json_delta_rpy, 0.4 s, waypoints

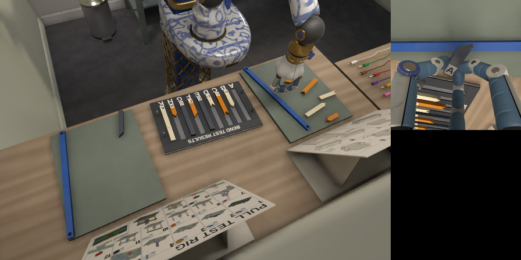R 461 86 80, -3 2 -100, 93 -37 -3, 9, tips 0 -18 145, 6 8 141, -5 8 141. Base. Camera 839 -447 751, -44 23 -87, 43 90 3

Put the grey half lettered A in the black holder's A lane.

{"arm": {"position": {"x": -43.1, "y": -68.2, "z": 0.0}, "rotation": {"roll": -0.1, "pitch": 0.0, "yaw": -39.5}, "grip": 0.00, "thumb": {"thumb_x": 0.0, "thumb_y": 21.8, "thumb_z": -11.8}, "index": {"index_x": -15.0, "index_y": -14.0, "index_z": -13.0}, "middle": {"middle_x": 14.2, "middle_y": -13.3, "middle_z": -11.8}}, "base": {"forward": -0.2, "left": -0.3, "turn_left": 0.0}}
